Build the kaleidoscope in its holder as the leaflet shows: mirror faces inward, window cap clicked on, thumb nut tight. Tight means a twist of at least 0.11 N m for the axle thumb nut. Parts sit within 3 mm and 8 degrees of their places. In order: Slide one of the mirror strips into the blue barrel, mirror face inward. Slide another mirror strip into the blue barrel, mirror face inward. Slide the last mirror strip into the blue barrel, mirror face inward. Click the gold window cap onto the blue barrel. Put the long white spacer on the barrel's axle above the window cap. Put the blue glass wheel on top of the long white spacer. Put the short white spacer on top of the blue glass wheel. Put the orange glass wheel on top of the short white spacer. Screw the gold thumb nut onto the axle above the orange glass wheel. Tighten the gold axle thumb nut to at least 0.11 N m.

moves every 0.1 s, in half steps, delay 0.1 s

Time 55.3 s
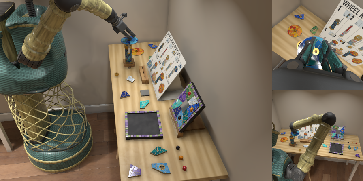C538 R488692638556577530548500412021e429588519

R495508511
hold
hold
R498500499
R500500500
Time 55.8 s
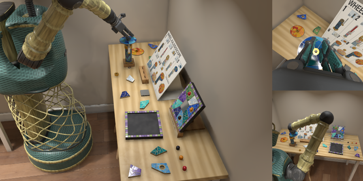C538 R487694641556577531548500412021e430588523

R504504501
R508510500499500502500
R506514500e514510502
R502512501e512508501
Re506504502
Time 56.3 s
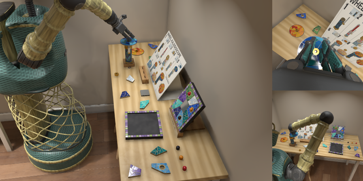C538 R488697641555578530548500412021e432589523

hold
hold
R500500500
hold
hold
R500500500
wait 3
R498520499
R498538499
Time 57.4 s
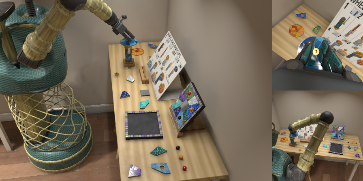C538 R488697641555578530548500412021e433590523

R499542502
R502538501e525520509
R500528500e520518503
R500516500e512512503
R498508499
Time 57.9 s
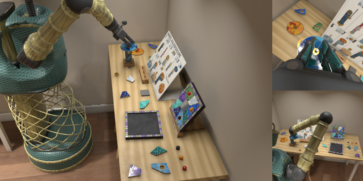C538 R488707641555578530548500412021e439594526

R498504499500500500510
hold
hold
hold
hold
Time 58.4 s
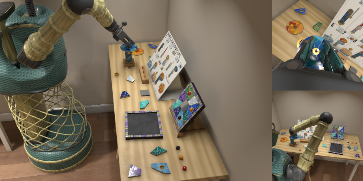C538 R488708641555578530548500412031e439595526

hold
R484478492
R470456480
R468452465e452476456
R482468450500502500500e459490444
